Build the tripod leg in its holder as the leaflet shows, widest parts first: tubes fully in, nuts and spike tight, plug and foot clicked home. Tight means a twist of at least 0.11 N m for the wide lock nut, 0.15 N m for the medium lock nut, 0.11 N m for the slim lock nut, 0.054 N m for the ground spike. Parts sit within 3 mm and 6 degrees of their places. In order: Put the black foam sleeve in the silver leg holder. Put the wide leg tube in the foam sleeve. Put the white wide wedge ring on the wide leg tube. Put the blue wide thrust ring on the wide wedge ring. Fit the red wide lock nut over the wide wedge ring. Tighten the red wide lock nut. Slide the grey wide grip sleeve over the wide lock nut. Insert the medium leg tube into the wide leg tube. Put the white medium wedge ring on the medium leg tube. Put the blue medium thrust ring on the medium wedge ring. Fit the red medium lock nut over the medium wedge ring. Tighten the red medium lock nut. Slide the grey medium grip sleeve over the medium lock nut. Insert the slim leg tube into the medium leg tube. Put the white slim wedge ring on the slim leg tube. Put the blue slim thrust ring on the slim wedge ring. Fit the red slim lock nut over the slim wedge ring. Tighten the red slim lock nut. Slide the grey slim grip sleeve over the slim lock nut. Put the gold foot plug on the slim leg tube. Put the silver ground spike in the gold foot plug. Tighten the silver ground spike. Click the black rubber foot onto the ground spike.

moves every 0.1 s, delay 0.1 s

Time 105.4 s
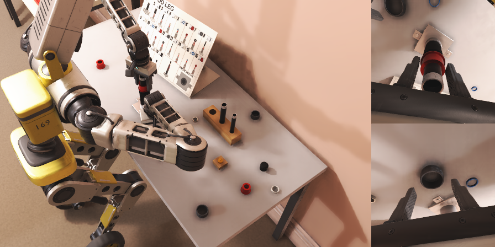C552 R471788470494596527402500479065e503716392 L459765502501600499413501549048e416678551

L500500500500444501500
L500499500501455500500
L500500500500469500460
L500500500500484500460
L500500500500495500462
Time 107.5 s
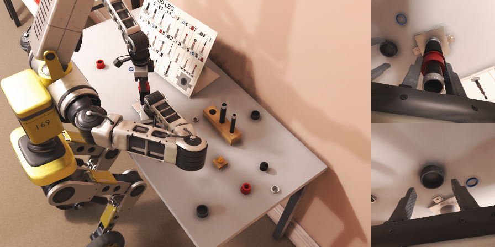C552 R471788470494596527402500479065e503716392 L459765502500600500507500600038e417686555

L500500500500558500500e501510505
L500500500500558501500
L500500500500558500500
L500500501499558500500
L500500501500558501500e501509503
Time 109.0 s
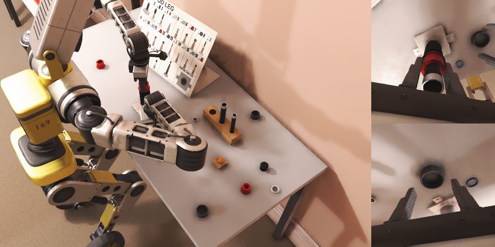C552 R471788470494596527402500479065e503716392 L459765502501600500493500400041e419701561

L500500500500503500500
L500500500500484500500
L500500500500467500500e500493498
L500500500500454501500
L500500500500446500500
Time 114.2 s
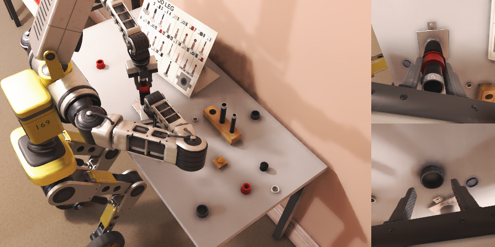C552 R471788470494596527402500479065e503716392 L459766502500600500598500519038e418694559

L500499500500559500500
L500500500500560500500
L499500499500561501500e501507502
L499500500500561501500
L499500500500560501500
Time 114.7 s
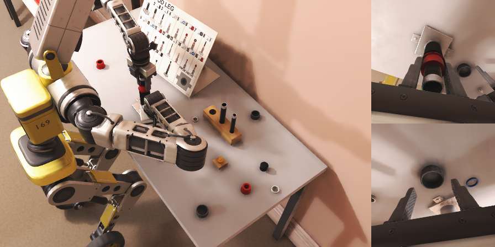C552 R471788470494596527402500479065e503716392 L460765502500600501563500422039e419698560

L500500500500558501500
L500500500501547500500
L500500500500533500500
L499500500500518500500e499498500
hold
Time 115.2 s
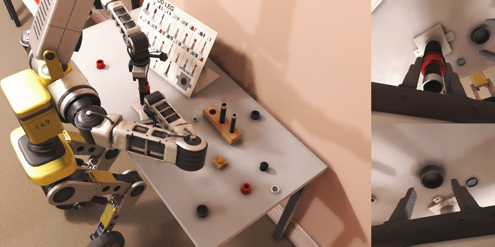C552 R471788470494596527402500479065e503716392 L459765502500600500488500401038e419702561

L500500501501504500500
hold
hold
R500508500
R500516500
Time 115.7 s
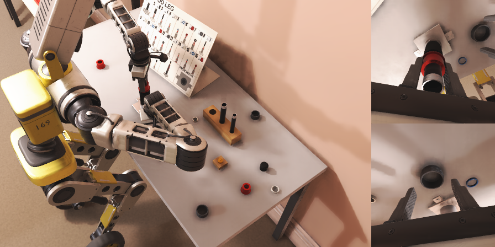C552 R471788470494596527402500479065e503716392 L459765502500600500485500401038e419702561

R500518500
R500517500e501506505
R500511500e501503503
R500504500500500500479e501499501
Re500499502
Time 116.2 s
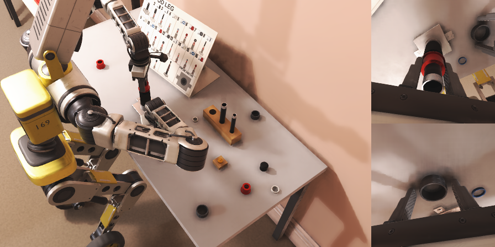C552 R471796470494596527402500479065e504720394 L459765502500600500485500401038e419701561

hold
R500500500
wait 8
L500500501501502500514
hold
hold
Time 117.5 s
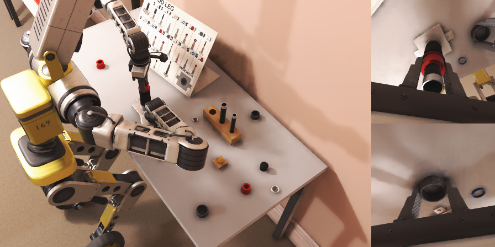C552 R471796470494596527402500479044e504719394 L459765502500600500485500401038e419702561

L500501500500501500500
hold
hold
L500492499
L500478499
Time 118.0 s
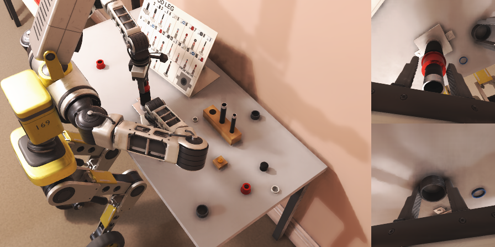C552 R471796470494596527402500479044e504719394 L459766502500600501484501401052e419702561

L500467500
L500461501
R500492501500501500500 L497464503500497500500
R500477501500502500500 L492473509500492500500
R499459504500505500500 L483484520500485500503
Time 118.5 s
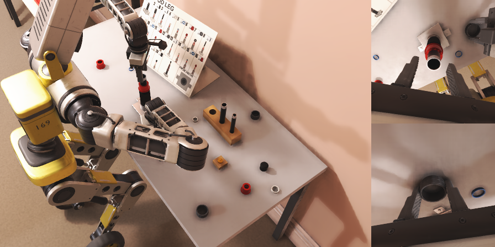C552 R471795470494596527402500479044e504719394 L459749503500600501485501401052e416694561

R497445509500509500500 L471492532500478500500e463493524
R494438517499511500500 L464499541500472500500e451497529
R491438524499511500500 L461505544500468500500e444504529
R489442531500512500500 L460510545500466501500e441510525
R487446537500513500500 L460513545500465501500e439514520
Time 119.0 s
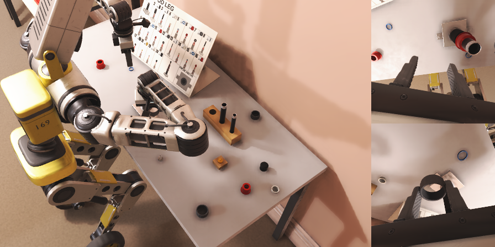C552 R469766477499596528400500495044e504704399 L443745520501600501529500404055e395692573

R485452543500512500500 L461516544500464501500e438518515
R483460546500510500500 L462518543500464501500e438521509
R484475540500508501500 L463521542501464500500e438524503
R489494528500506501500 L463524541501464500500e439527497
R495510516501503500500 L465528539500465501500e442527492
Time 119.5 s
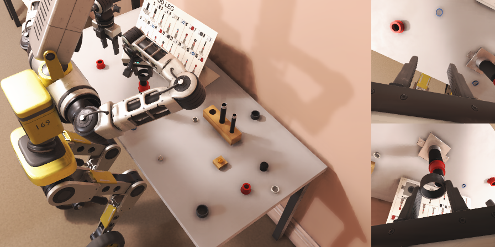C552 R461743499504596527401500515044e501687425 L422755544500600500583500444055e360703580

R498521506501501500500 L467533537500466501500
R499526501 L471539533501468501500
R500527500 L476546527501469500500
R501525500 L484546519501474500500
R500522500 L491541510500483500500
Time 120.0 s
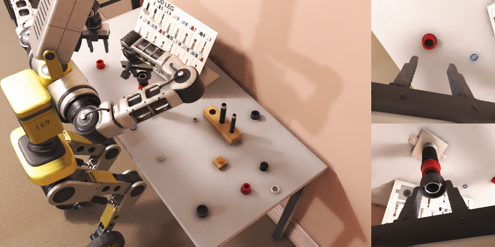C552 R459753503505596527402500518044e501691432 L406774563499600500600501504055e335716573

R500517500 L497528504500491500500
R500509500 L499513501
hold
hold
L501500500
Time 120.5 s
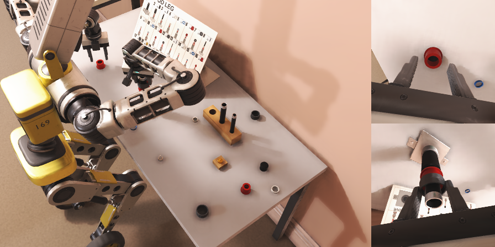C552 R459760503505596528402500518045e502694433 L403787565499600500598501521055e333717573

hold
hold
R500502499507500498500
R500503498512500497500
R500506498509500499500
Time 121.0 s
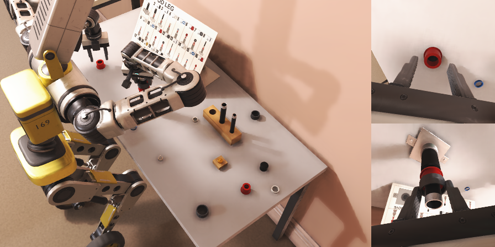C552 R459760503507594535402500518045e502695432 L403787565499600500598501521055e333717573

R500509498503500500510e501503497
hold
R500501500
R500500500
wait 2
R500488500
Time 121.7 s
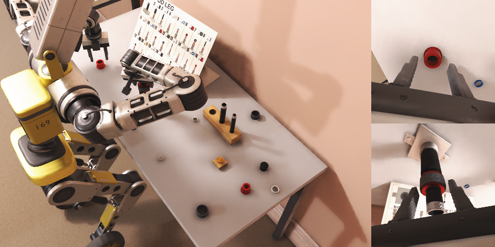C552 R459763503507592539402500518055e503696430 L403787565499600500598501521055e333717573

R500475500
R500466500
R502465500500501500500
R509469497498504501500
R519476494497508501500
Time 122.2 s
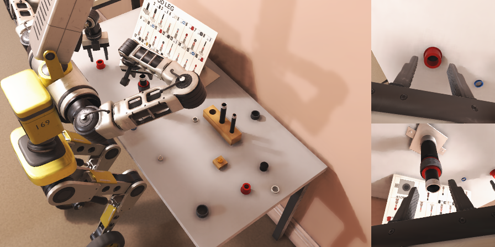C552 R460750502508592539402500519055e502690426 L403787565499600500598501521055e333717573

R535484488495514501500
R549489483494519502487e500498473
R557494481493523503500 L500500500
R558498480492524504500
R557501479492525505500
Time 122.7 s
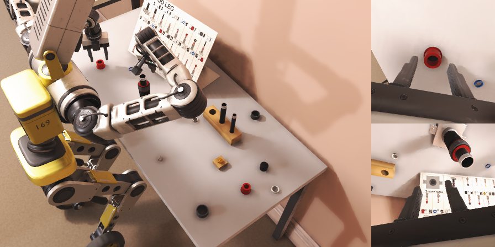C552 R480741495514595527411499546042e502688414 L403787565499600500598501521055e333718573

R557503479493526505500
R557506480494526505500e501505491
R556508481494525506500
R555510481495524507500
R554514481496524507500
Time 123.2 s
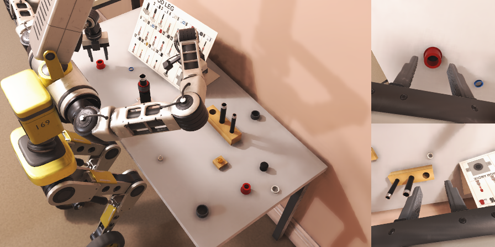C552 R511743484511599508442499582042e503692408 L403787565499600500598501521055e333717573

R550520483496522506500
R542526486497519505500
R526528492498513503500
R512526497499507502500
R504516500500503500500
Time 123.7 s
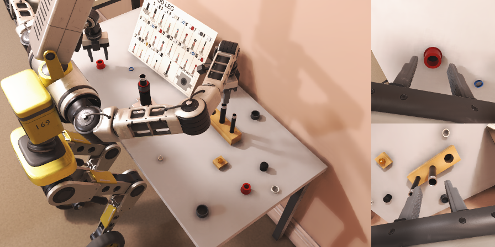C552 R535755476500600500476500597042e505699410 L403787565499600500598501521055e333717573

R501507500
hold
hold
hold
R500510501
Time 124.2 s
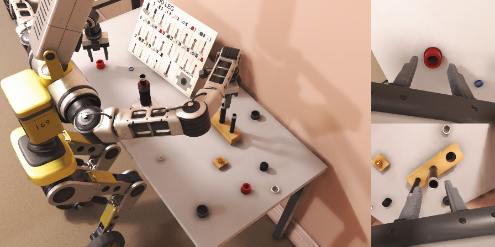C552 R536759476500600500478500598042e505701410 L403787565499600500598501521055e333717573

R499520501e501505501
R499524500e501506500
R499521500
R500514500
R500506500500500500460
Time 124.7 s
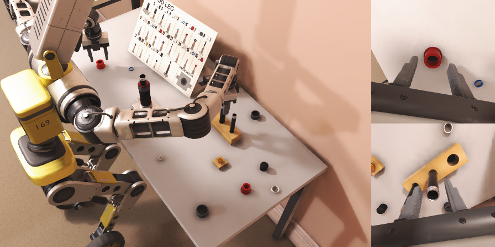C552 R535769476500600500478500598042e506704411 L403787565499600500598501521055e333717573

R500501500500500500460
R500501500500500500470
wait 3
R500499500
R500489500
R500478500
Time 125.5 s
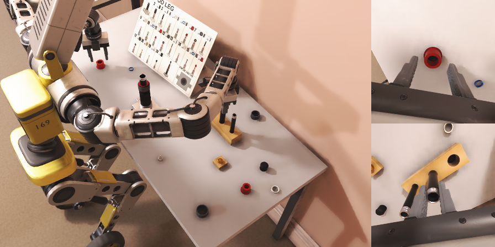C552 R535769476500600500479500598021e506705411 L403787565499600500598501521055e333717573

R500469500
R499464500
R493454502
R485447506
R473448510e492474504
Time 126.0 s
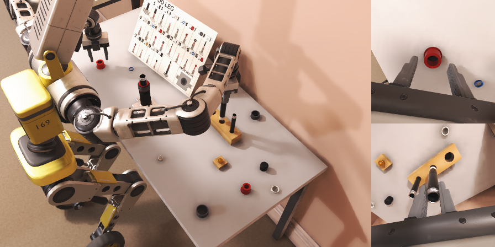C552 R534752476500600500479500598021e505698410 L403787565499600500598501521055e333717573

R462453514e491474506
R454460516e492478508
R449466518e492479510
R446472519e491480512
R444476519e490481515
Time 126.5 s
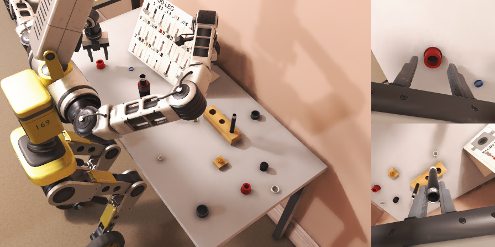C552 R513728484501600500479500598021e500685414 L403787565499600500598501521055e333717573

R442479520e489481518
R441482520e488481522
R441486521e486482524
R441490521e484483526
R443496520e483485527
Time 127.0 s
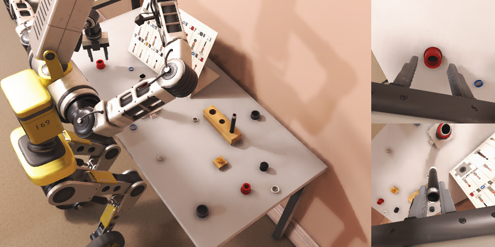C552 R482717495501600500479500598021e494675425 L403787565499600500598501521055e333717573

R449504518e485489526
R466512512
R483517506
R495514502
hold
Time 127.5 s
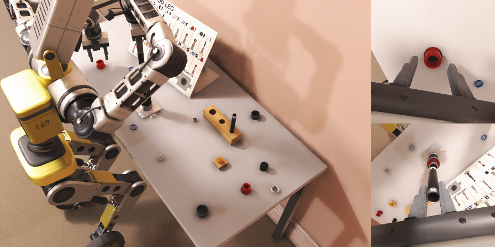C552 R459720502500600500479500598021e488670436 L403787565499600500598501521055e333717573

R501501500
hold
hold
R500502500
R500505501
R501508501
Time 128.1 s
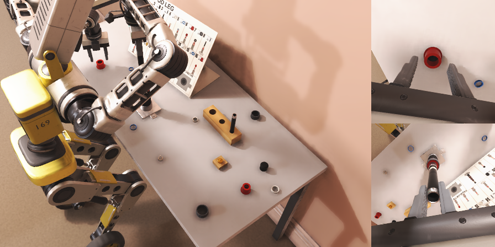C552 R459722502500600500479500598021e488671436 L403787565499600500598501521055e333717573

R500508500
R500505500
hold
hold
hold
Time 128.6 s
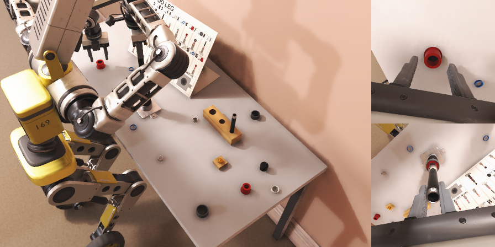C552 R459725503500600500479500598021e489672437 L403787565499600500598501521055e333717573

R500512500
R500525500
R500532500e506509502
R500532500e505509503
R500530500e505510504
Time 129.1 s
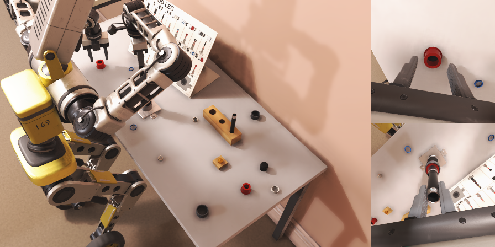C552 R459736503500600500479500598021e491675438 L403787565499600500598501521055e333717573

R500526500e505510504
R500516500e503506503
R500507500500500500514e501502501
hold
hold
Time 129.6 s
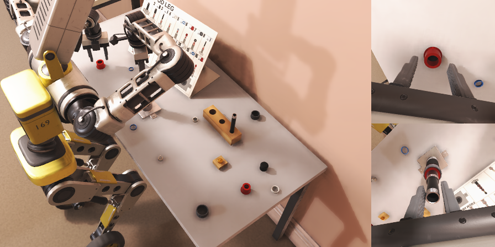C552 R459745502500600500478500598035e493679440 L403787565499600500598501521055e333717573

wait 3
R500498500
R500492500
R500485500
R500479500
R501475499500501500500
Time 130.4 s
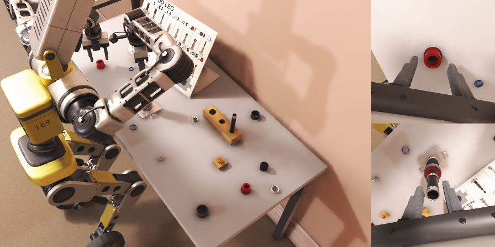C552 R459742502500600500479500598035e492678439 L403787565499600500598501521055e333718573

R507474495500505500500
R516475488500511501513
R529480477500517501500e505494466
R540488467500522501500e508499455
R547495461500526501500e510506450
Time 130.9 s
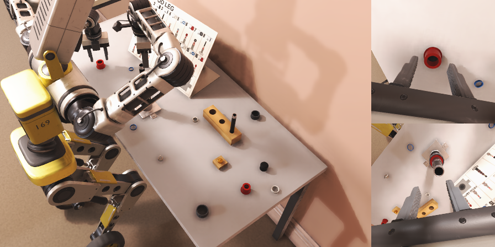C552 R466729497499600500494500600048e492674429 L403787565499600500598501521055e333717573

R549500460500527502500e508511450
R549504460500528502500e505513452
R549506460500530501500
R549508461500531501500
R549510461500531501500
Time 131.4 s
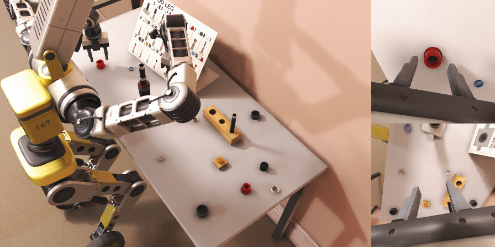C552 R492729476496600502545500590048e496680402 L403787565499600500598501521055e333717573

R548512461500531501500e496517466
R548513461501532500500e495517469
R548514462501532500500e495517473
R549516462501533500500e496516478
R549517462501533500500e496515482
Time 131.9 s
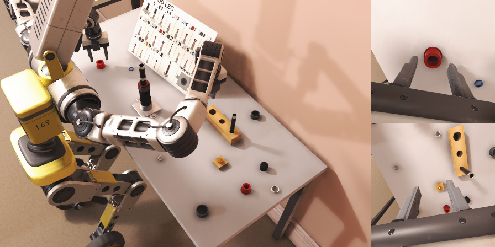C552 R519736454496600506587500549048e495690384 L403787565499600500598501521055e333718573

R548518462501532500500
R548520463501532500500
R548522463501532499500
R547525464501532499500
R546527465501532499500
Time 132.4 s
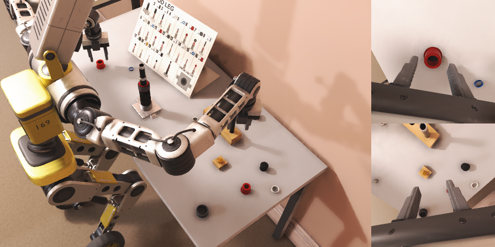C552 R545746434500600510599501489048e494698377 L403787565499600500598501521055e333717573

R545530466501531498500
R544534467501529498500
R541539469501528498500
R537543473501528498500
R531549478501527498500
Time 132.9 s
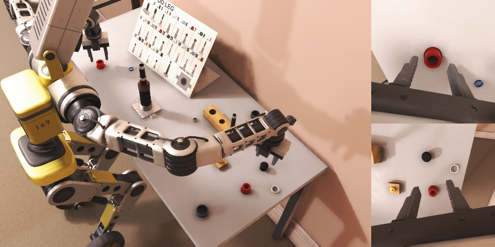C552 R568764415507599510578501437048e498704382 L403787565499600500598501521055e333717573

R525553484501524498500
R516550491500518498500
R507541497500512498500
R503523501500506498500
R501508502500502499500
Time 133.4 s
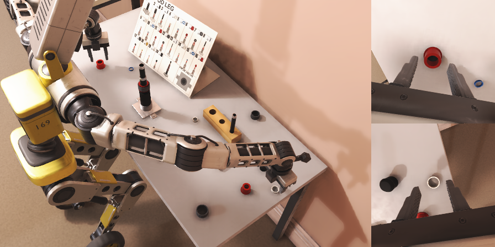C552 R579789406512599507548500412048e503717391 L403787565499600500598501521055e333717573

hold
R500501502
hold
hold
R501509500
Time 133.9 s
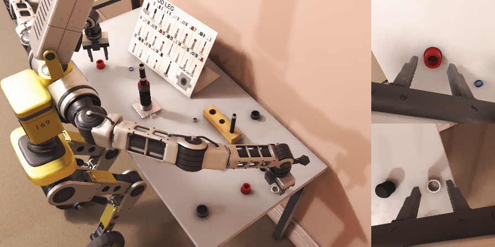C552 R579792407513599507546500411048e503717392 L403787565499600500598501521055e333717573

R501517500
R501514500
R500505500500500500460
R500500500500500500460
R500500500500500500460
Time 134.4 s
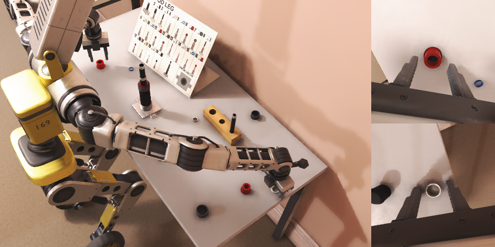C552 R579797407513599507546500411045e504721394 L403787565499600500598501521055e333717573

R500500500500500500490
R500500500500500500490
R500500500500500500490
R500497500
R499484501
R497468503
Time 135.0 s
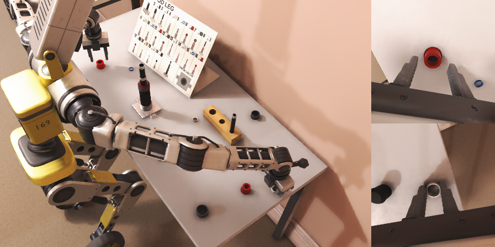C552 R579796407513599507546500411025e504720394 L403787565499600500598501521055e333717573

R491454507
R484447512
R477447518
R471452523
R466457527
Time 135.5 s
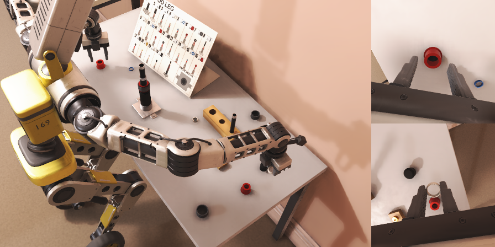C552 R571770413514599507546500411025e499708383 L403787565499600500598501521055e333717573

R463461529
R460465532
R459469534
R457471535
R456474536
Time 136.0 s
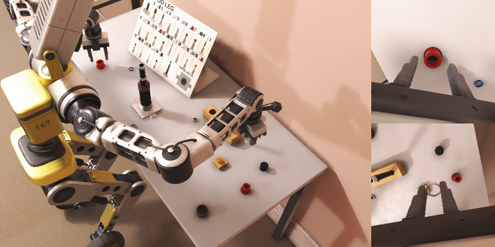C552 R550750430514599507546499411025e493702375 L403787565499600500598501521055e333717573

R455476536
R455478537
R454480538e503481514
R454481538e503478517
R453482538e504478521
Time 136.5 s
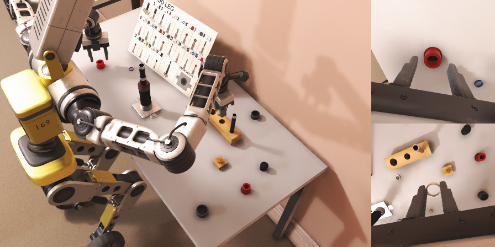C552 R529739447514599507546499411025e493696378 L403787565499600500598501521055e333717573

R453484538e504478525
R453486538e503476529
R453487539
R452488539
R452489539
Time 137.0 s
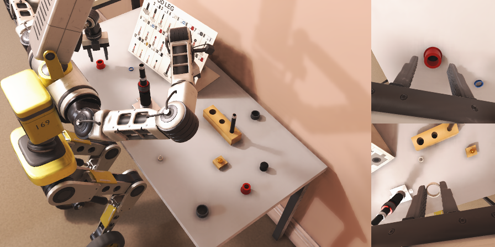C552 R501729470514599506546499411025e495683392 L403787565499600500598501521055e333717573

R452491539e494475542
R452493539e490475545
R452496539e487479547
R453499539e485483548
R456506537
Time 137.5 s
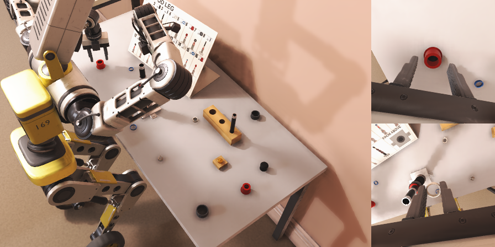C552 R475726491514599506546499411025e491670416 L403787565499600500598501521055e333717573

R461514532
R474521521
R488522511
R496515503
R500506501
